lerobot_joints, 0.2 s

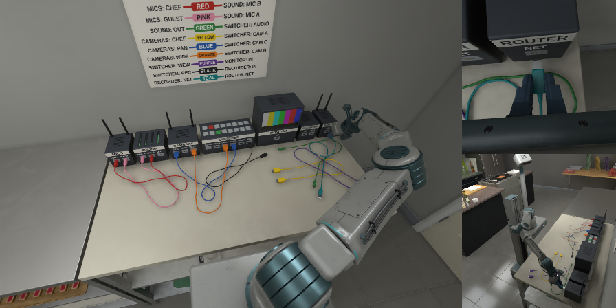R joints 69 77 55 54 -41 43 -33, 636 -509 53, 51 -2 -86, -1 -100 2, 14. Torso joints 587. Base. Camera 1 134 737, 66 -13 -74, -20 -98 0
{"j1.pos": 68.5, "j2.pos": 77.2, "j3.pos": 54.8, "j4.pos": 54.3, "j5.pos": -41.3, "j6.pos": 42.8, "j7.pos": -32.8, "grip.pos": 13, "t1.pos": 587.1, "forward.pos": 0.0, "left.pos": 0.0, "turn_left.pos": 0.0}

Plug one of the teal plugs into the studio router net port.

{"j1.pos": 67.8, "j2.pos": 77.5, "j3.pos": 54.7, "j4.pos": 53.5, "j5.pos": -41.3, "j6.pos": 42.2, "j7.pos": -32.3, "grip.pos": 0, "t1.pos": 587.1, "forward.pos": 0.2, "left.pos": 0.0, "turn_left.pos": 0.0}
